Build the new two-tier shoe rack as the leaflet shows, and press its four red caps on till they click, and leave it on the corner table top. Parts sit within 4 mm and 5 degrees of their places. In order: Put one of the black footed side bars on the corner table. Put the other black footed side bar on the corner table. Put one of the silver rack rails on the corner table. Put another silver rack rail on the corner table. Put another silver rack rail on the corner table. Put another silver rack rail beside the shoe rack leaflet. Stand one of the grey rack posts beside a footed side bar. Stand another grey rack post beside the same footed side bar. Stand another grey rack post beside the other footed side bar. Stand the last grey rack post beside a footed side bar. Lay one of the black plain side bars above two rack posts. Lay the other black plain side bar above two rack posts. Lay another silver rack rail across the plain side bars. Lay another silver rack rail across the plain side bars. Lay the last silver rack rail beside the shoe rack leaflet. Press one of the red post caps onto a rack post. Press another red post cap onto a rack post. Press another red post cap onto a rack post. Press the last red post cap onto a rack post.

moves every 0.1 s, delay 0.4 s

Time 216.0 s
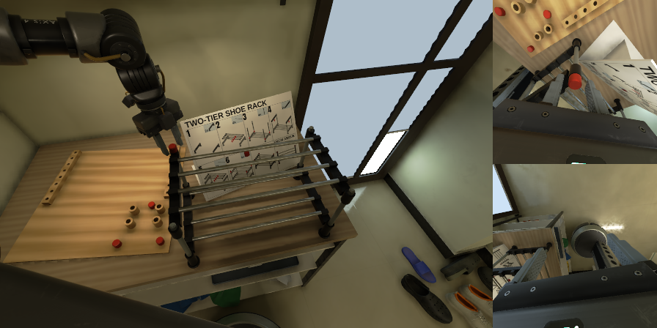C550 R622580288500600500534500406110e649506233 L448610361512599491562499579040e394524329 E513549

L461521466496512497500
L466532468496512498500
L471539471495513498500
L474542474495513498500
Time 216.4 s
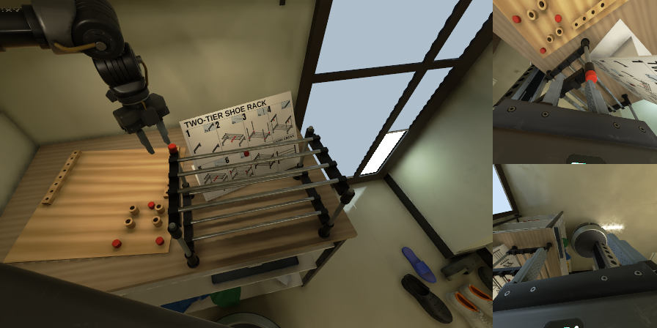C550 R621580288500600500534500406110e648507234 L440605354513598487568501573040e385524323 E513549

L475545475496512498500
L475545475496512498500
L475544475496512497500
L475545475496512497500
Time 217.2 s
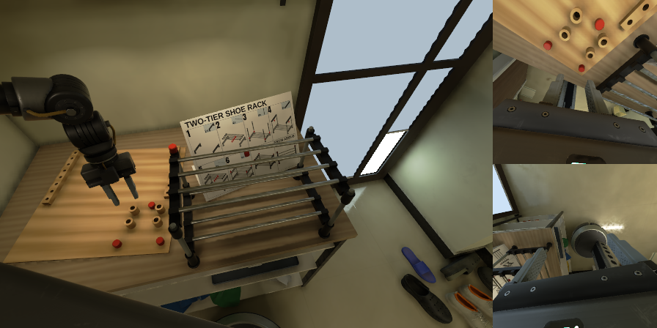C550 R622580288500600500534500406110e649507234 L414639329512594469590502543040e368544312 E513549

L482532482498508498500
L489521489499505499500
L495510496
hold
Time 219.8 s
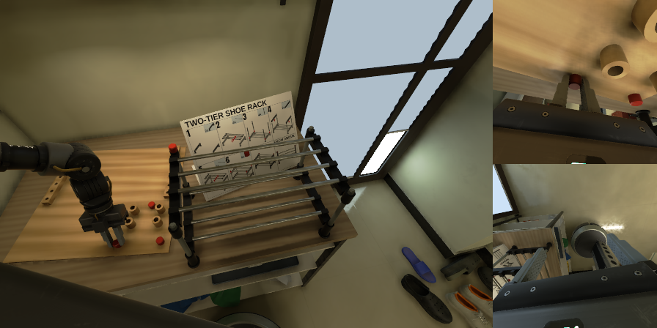C550 R622580288500600500534500406110e649506234 L399672314509591460598500521021e367563310 E513549

L528459494
L531455495
L530453496
L529453498
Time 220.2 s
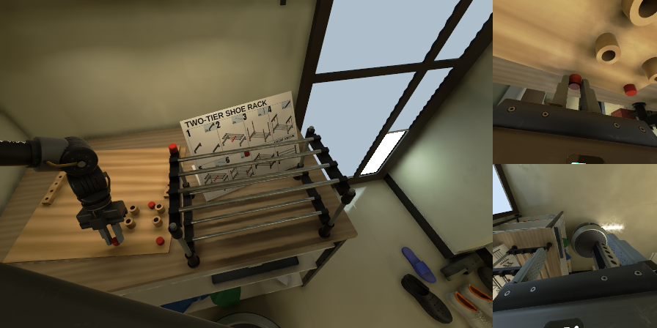C550 R622580288500600500534500406110e649506234 L403663314509591461598500521021e365559308 E513549

L529453499e507477510
L529452499e511470512
L531453499e515465514
L533454498e517467514
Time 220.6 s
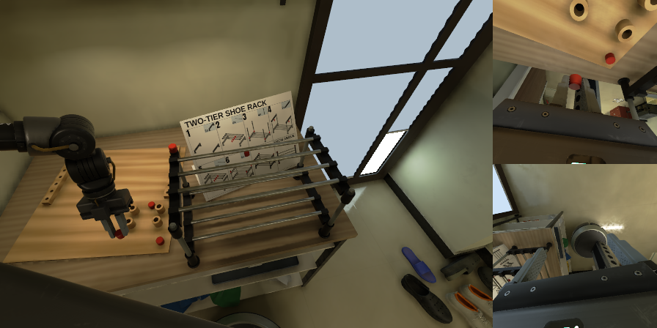C550 R622580288500600500534500406110e649506234 L414646312509592461598500521021e365553308 E513549

L536456496e520472515
L538460494e521475515
L542466490e527478518
L545472487e530479519
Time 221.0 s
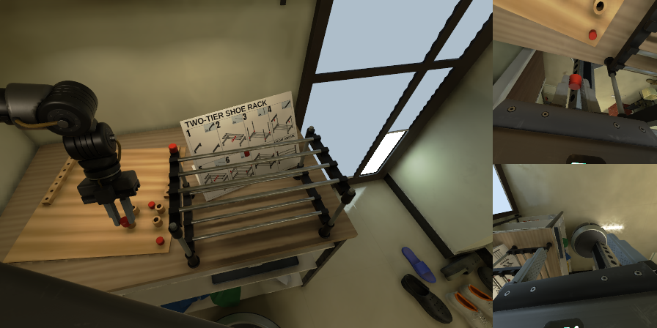C550 R622580288500600500534500406110e649507234 L426626312509592461598500521021e369542313 E513549

L547478484
L545486483
L535495485
L523501490
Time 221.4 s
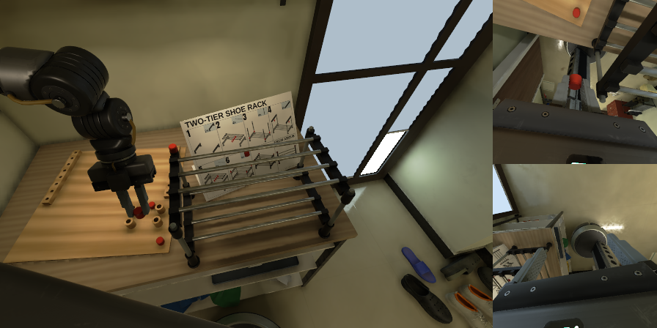C550 R622580288500600500534500406110e649506234 L445609308508592461598500521021e381529321 E513549

L511503495
L503502498
hold
hold
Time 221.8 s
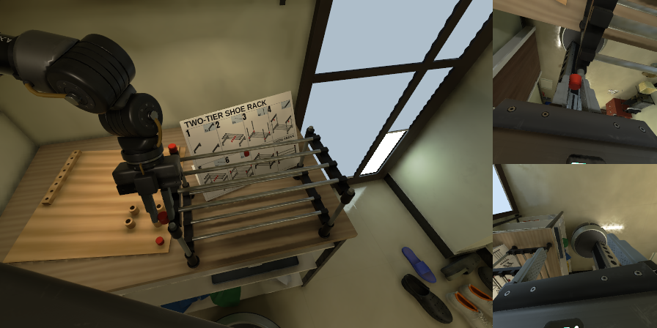C550 R621580288500600500534500406110e648506234 L460606302508591460598500521021e393525329 E513549

hold
L501501500
L501503500
L500505500
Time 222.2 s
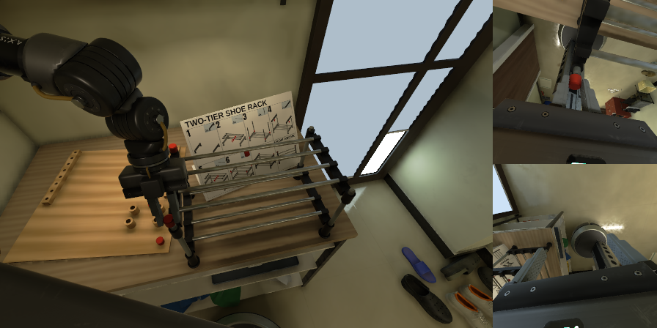C550 R622580288500600500534500406110e649506234 L461606302509591460598500521021e394526329 E513549

L500505500
L500505500
L500505500
L500505500
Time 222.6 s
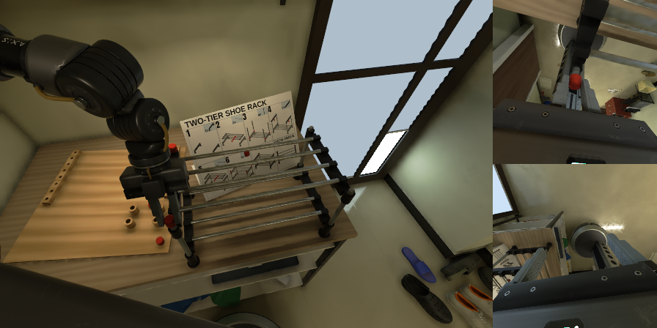C550 R622580288500600500534500406110e649506234 L461607302509591460598500521021e394527330 E513549

L500505500
L500506500
L500506500
L500505500
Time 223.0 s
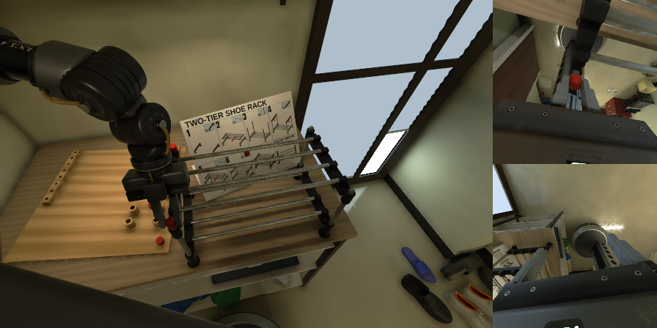C550 R622580288500600500534500406110e649506234 L461610302509591460598500521021e395528330 E513549

L500505500
L499505500
L499507500
L499509500
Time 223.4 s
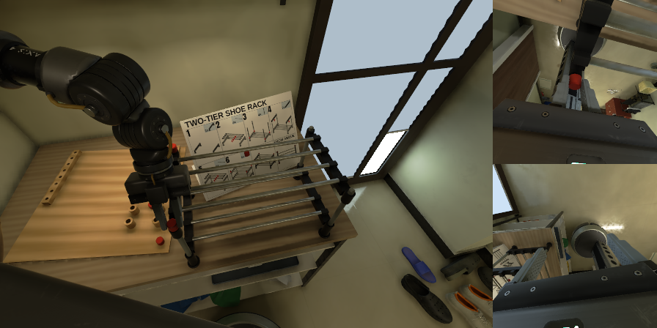C550 R622580288500600500534500406110e649506234 L461612302509591460598500521021e395530331 E513549

hold
hold
L498506500
L498504500
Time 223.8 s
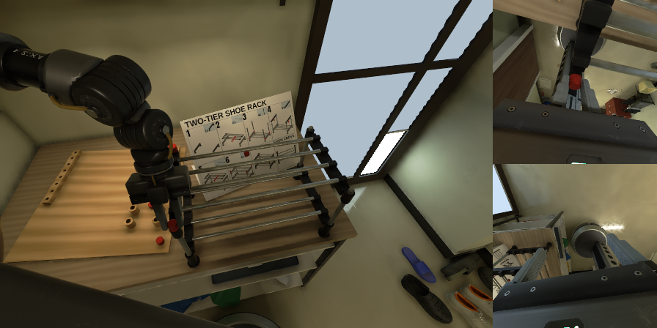C549 R622580288500600500534500406110e648507234 L461612302509591460598500521021e395531332 E513549

L499502500
L499500500
L499498500e501494499
L500497500
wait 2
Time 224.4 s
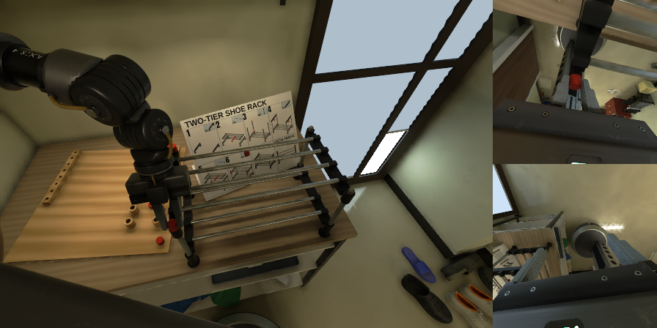C550 R622580288500600500534500406110e649506234 L461612302509591460598500521021e395530331 E513549

hold
hold
L500501500
L500502500500500500518
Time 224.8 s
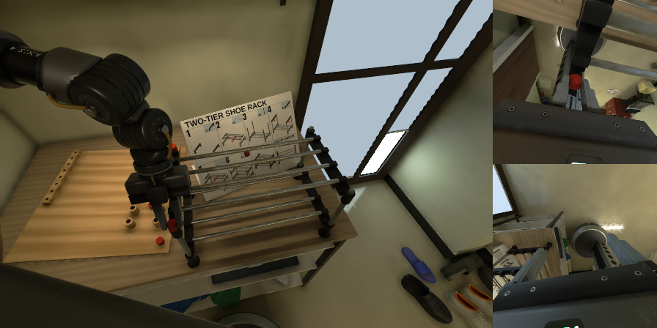C550 R622580288500600500534500406110e649506234 L461612302509591460598500521021e395529331 E513549

hold
hold
hold
hold
hold
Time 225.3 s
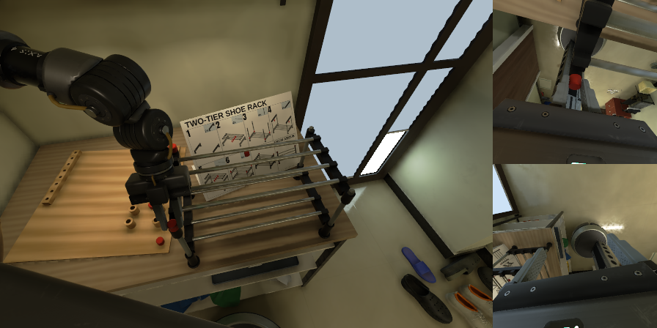C550 R622580288500600500534500406110e649506234 L461612302509591460598500521021e396529331 E513549

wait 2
L500489499
L498480500
L488480507
L475488514
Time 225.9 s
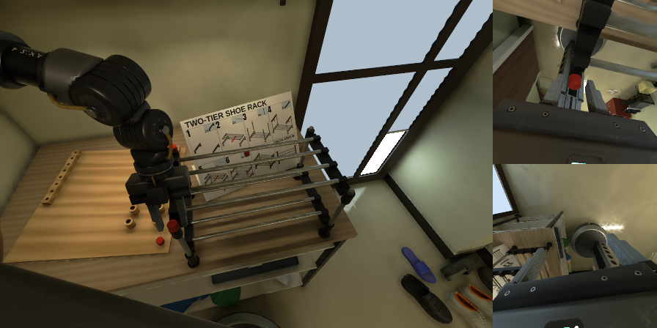C550 R622580288500600500534500406110e649507234 L461612302509591460598500521039e395529331 E513549

L463500518
L456511519
L457525516501496501500e470517481
L464537511503493502500e473520484
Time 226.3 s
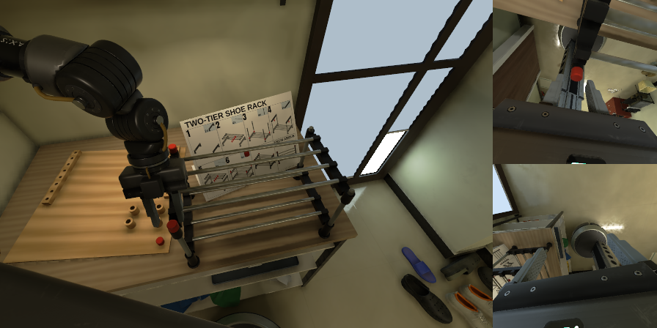C550 R621580288500600500534500406110e648507234 L458606304509591460598500521039e389526326 E513549

L473546507504490502500
L482550506505489503500
L488553507505488503500
L492554508506487502500
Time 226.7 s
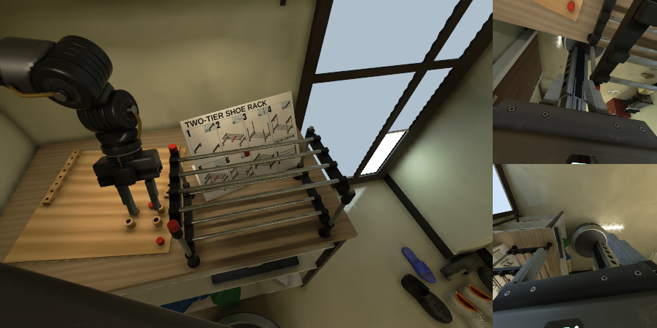C550 R622580288500600500534500406110e649507233 L441612311510591461597500525039e377532318 E513549

L495554508506487502500
L497555507505488502500e503526505
L499553505504492501500
L500549504503496501500
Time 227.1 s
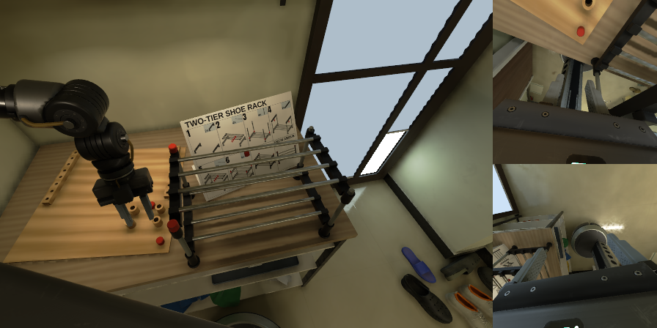C550 R622580288500600500534500406110e649507234 L434633314513594468592501540039e372545316 E513549

L500538502
L501526501
L501512501
L500504500
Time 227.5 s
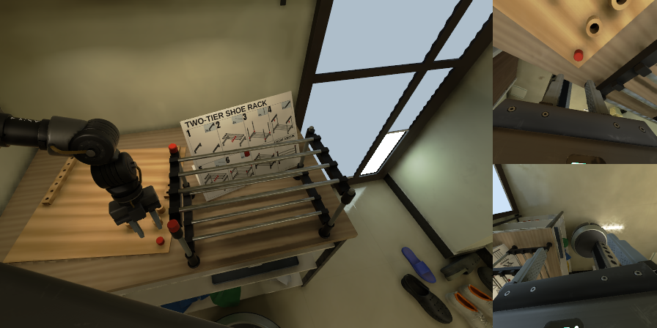C550 R622580288500600500534500406110e649506234 L432656316515596475585501552039e374556319 E513549

hold
hold
hold
L501508500
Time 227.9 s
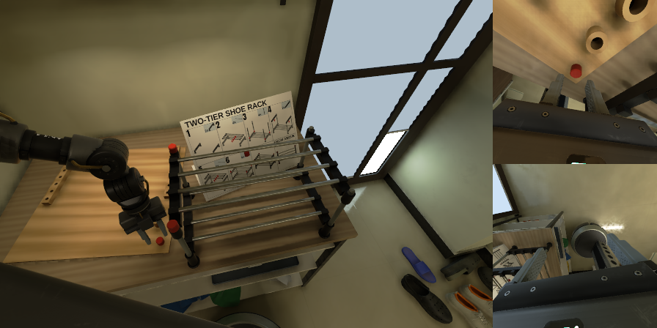C550 R622580288500600500534500406110e649506233 L433665317514596476585501553039e376561320 E513549

L501516500
L500518500
L500515500
L500509500
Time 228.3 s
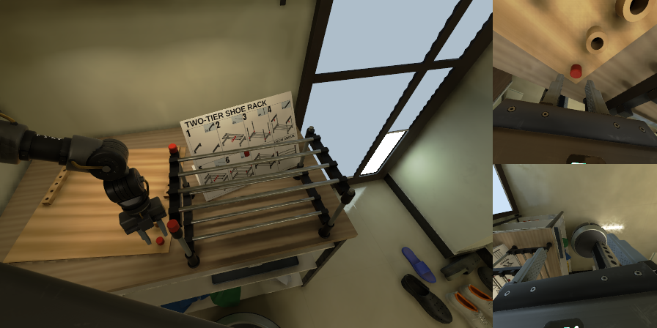C550 R622580288500600500534500406110e649506234 L433665317514596477585500553039e376561320 E513549

hold
hold
L500500500500500500460
hold
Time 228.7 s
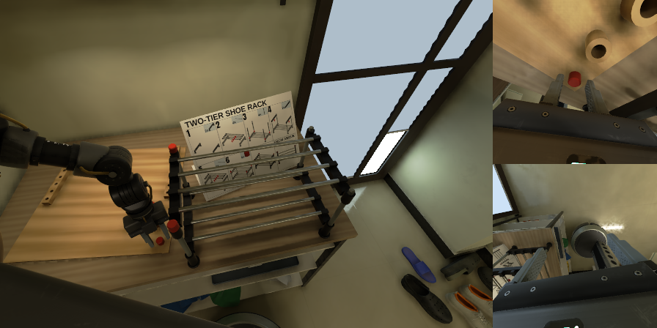C550 R622580288500600500534500406110e649506234 L433672316514596476585500553039e378565321 E513549

hold
hold
hold
hold
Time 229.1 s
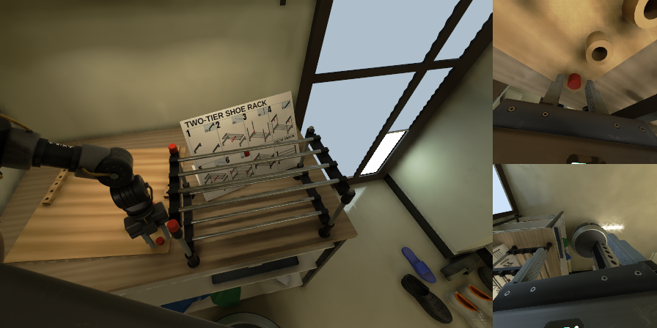C550 R622580288500600500534500406110e649506234 L433672317514596476585500553037e378565321 E513549

L500494499
L500486500500499500500
L500471500500497500500
L501457500500495500500e488473493
L502447500500495500500
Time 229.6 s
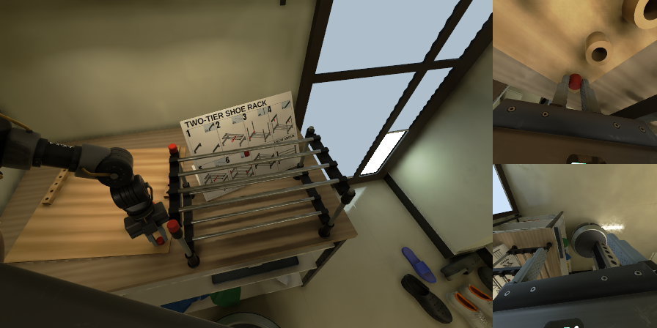C550 R622580288500600500534500406110e649506234 L433672317514596476585500553021e378565321 E513549

L503444500499494500500
L504442501499494500500
L506443501499494500500
L509444502499494500500e498468495
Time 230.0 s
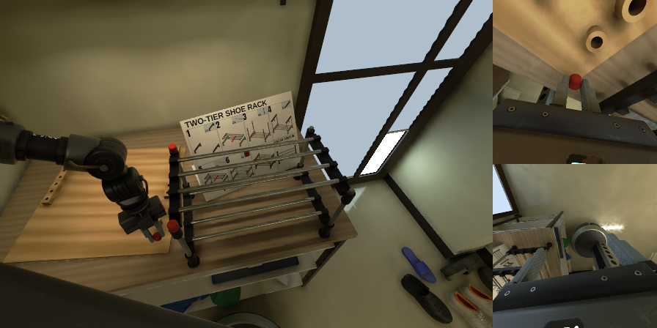C550 R622580288500600500534500406110e649506234 L433658317516596478582500557021e373555317 E513549

L512443502499493500500e500468496
L518445502499494500500e507470501
L525448503499494501500e514471508
L535456504499494501500e522469516
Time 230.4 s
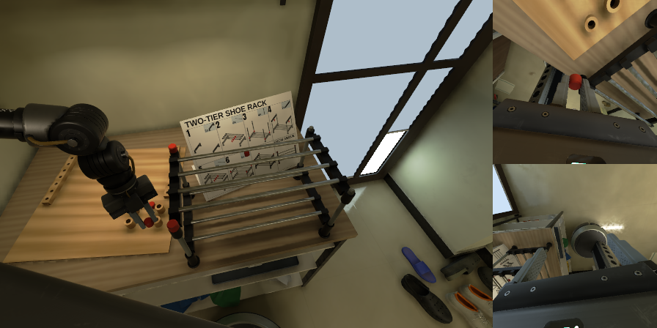C550 R622580288500600500534500406110e649506234 L435637317518596479578499563021e369547314 E513549

L544465504499493500500
L552477504500494500500
L557486504500494499500
L558493504500494499500
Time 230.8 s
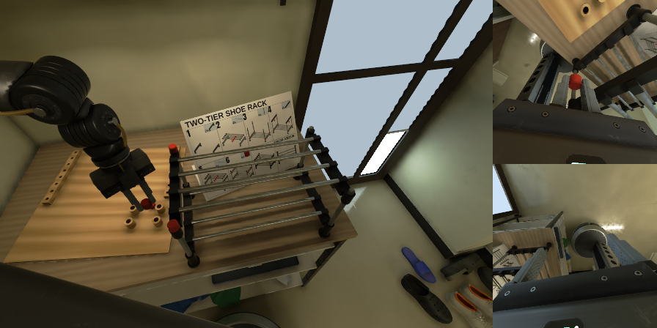C550 R622580288500600500534500406110e649507234 L444612319519596481570500571021e374530316 E513549

L558497504500493499500e553490526
L558499503500493499500
L558500502500493499500
L559501502500494500500
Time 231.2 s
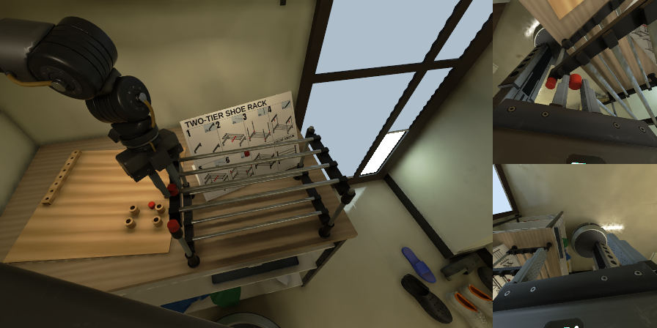C550 R622580288500600500534500406110e649506234 L465603320521596482564500577021e393523328 E513549

L558501503500494500500
L559501503500493499500e557497508
L557501503501493499500
L557501503501494499500
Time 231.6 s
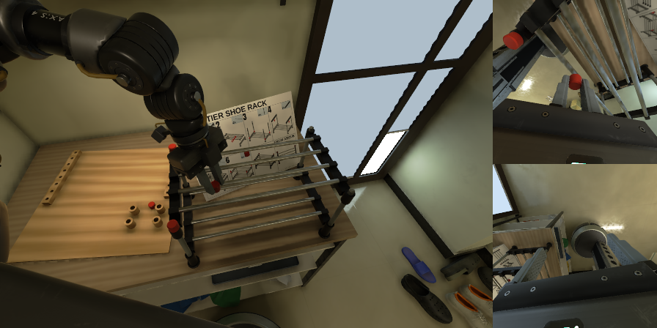C550 R622580288500600500534500406110e649506234 L490603321523596484556500583021e417521337 E513549

L557501502500494499500
L558501503500493500500
L557501504501493500500
L557502503501494499500e553502488
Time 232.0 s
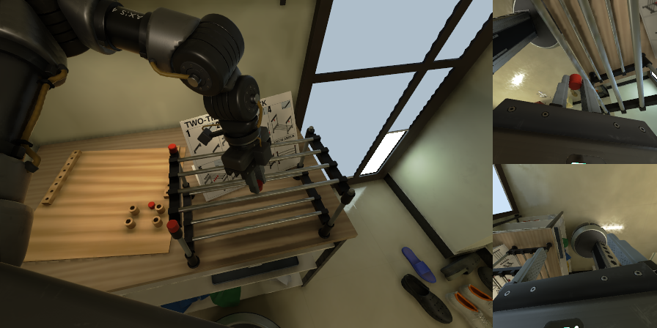C550 R622580288500600500534500406110e649506234 L511603322524596486549501587021e435520339 E513549

L557502503501494499500
L556502503501493500500
L552503503500494500500
L540505503500496499500
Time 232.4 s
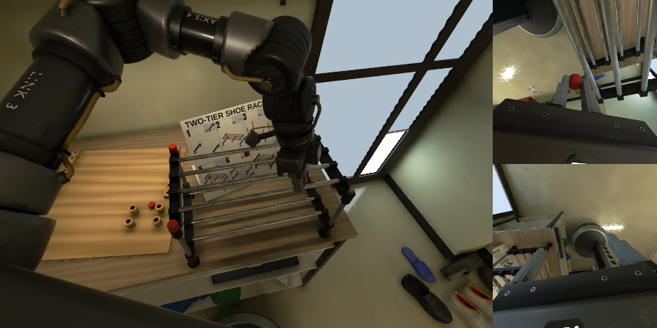C550 R622580288500600500534500406110e649506234 L539604323525596489540501592021e464522336 E513549

L527505503501498499500
L511503503
L502501502
hold
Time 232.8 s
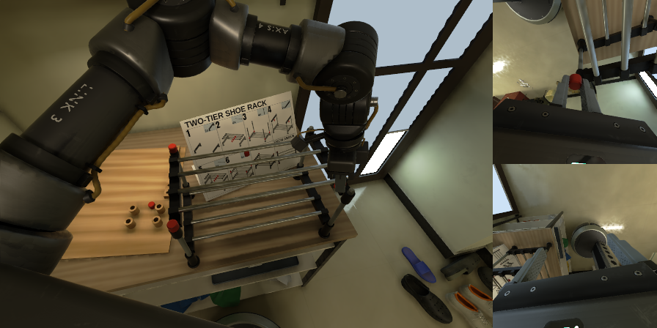C550 R622580288500600500534500406110e648506234 L561605324525596490532501595021e484525329 E513549

hold
hold
L500501500
L500503500
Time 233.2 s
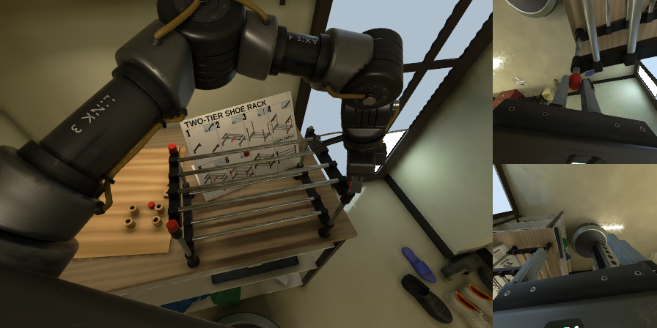C550 R622580288500600500534500406110e649506234 L566606325526596492531500595021e487526327 E513549

L500505501
L500506501
L500505500
L500505499
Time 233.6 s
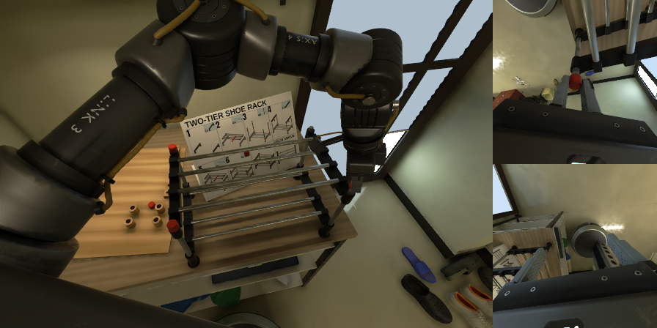C550 R622580288500600500534500406110e648506234 L566607325526596492531500595021e487527327 E513549

L500505500
L500505500
L499505500
L499505500
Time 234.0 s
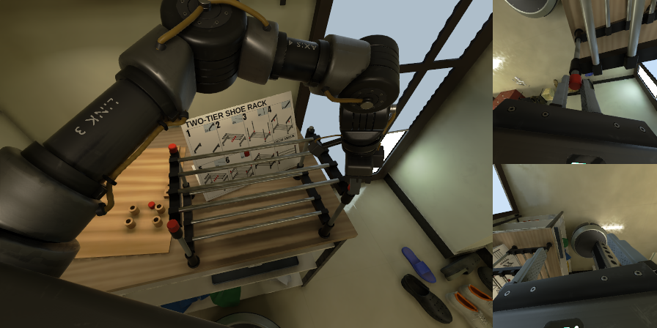C550 R622580288500600500534500406110e649506234 L566609325526596491531500595021e488528328 E513549

L499506500
L500506500
L500505500
L499508500500500500500
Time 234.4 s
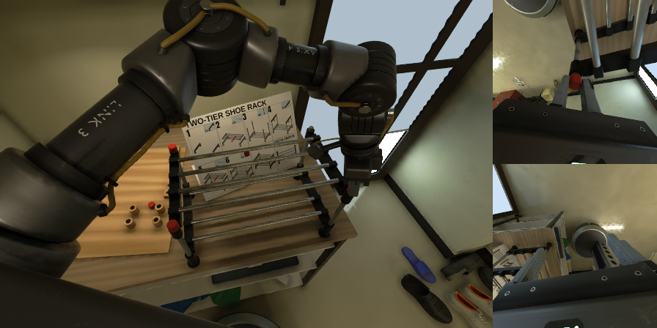C550 R622580288500600500534500406110e649506234 L566611325526596492531500595021e488530328 E513549

L499509500
L499509501
L500508501
L500506501
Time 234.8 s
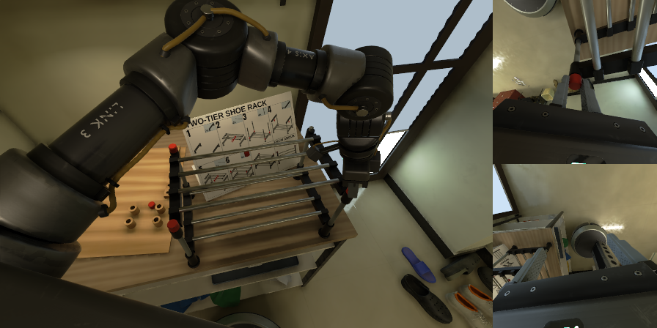C550 R622580288500600500534500406110e649507234 L567612325527596492531500595021e488531329 E513549

L500504501
L500502501
L499500501
L499498500
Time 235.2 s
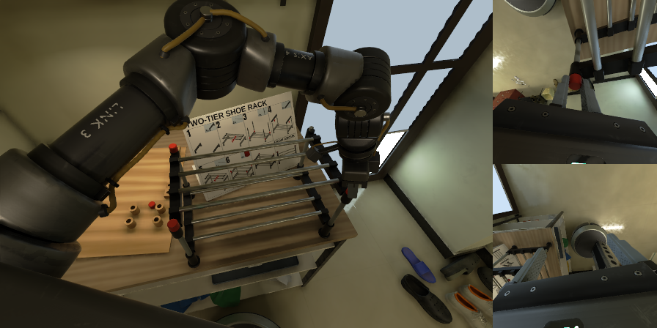C550 R622580288500600500534500406110e649507234 L567613325527596491531500595021e488531329 E513549

L499497500
L500497500
hold
hold
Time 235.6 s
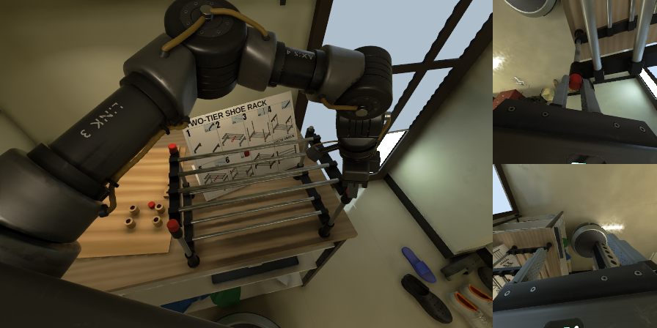C550 R622580288500600500534500406110e649506234 L566612325527596491531500595021e487531328 E513549

hold
L500501500e500497499
L500502500500500500519
hold
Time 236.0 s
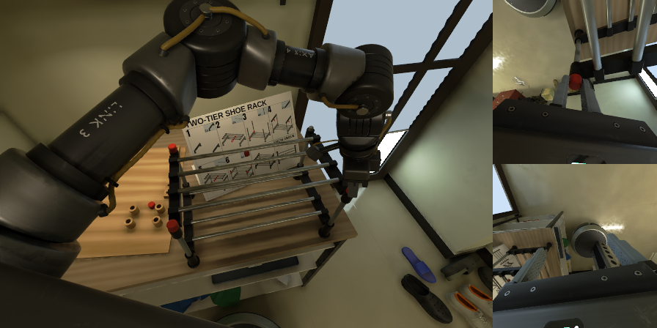C550 R622580288500600500534500406110e649506234 L566612325527596491531500595021e487530328 E513549

hold
hold
L499500500
hold
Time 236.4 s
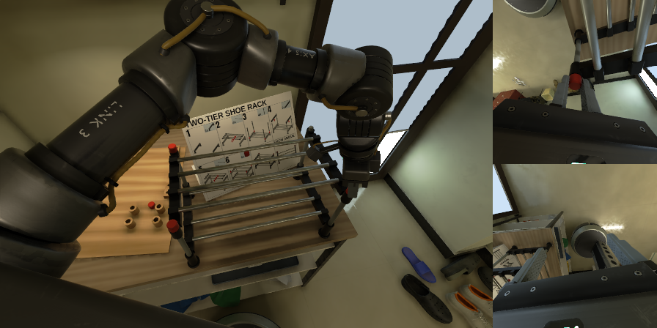C550 R622580288500600500534500406110e649506234 L566612325526596491531500595034e488530328 E513549

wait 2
L500489500
L497480500
L481482503
L463491505
